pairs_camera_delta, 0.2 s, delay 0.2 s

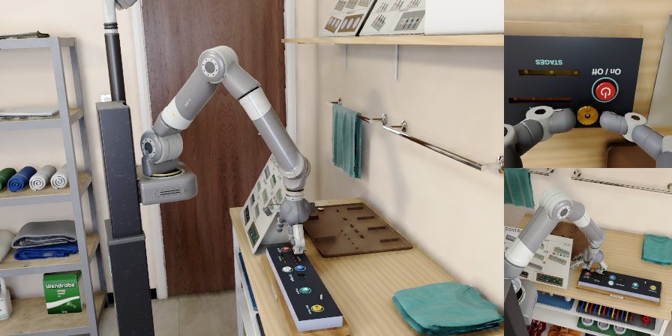R 142 260 1609, 3 95 30, -12 -30 95, 26, tips 0 -26 158, 30 125 157, 0 23 160, -30 125 156. Base. Camera 738, -4 -97 -26

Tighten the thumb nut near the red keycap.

position x=+0 y=+0 z=+0 rotation rx=+0.0 ry=+0.2 rz=+0.1 grip=-11 thumb thumb_x=+0 thumb_y=+5 thumb_z=+0 index index_x=+0 index_y=+0 index_z=+1 middle middle_x=+0 middle_y=-5 middle_z=+0 ring ring_x=+0 ring_y=+1 ring_z=+0 | base forward=+0 left=+0 turn_left=+0.0
